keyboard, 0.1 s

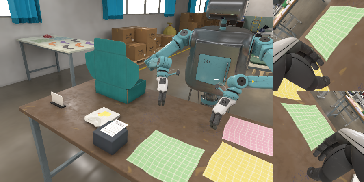R 158 479 909, 0 100 0, -22 1 -98, 28, tips 15 26 124, 21 69 125, 4 69 125. L 392 497 729, 0 100 0, 70 0 71, 28, tips 15 -26 124, 21 -69 125, 4 -69 125. Base. Camera 1395, 1 42 91, 100 -3 0

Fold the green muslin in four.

R> a1 f7 s15 e1 x1 L> a9 f5 s7 x1
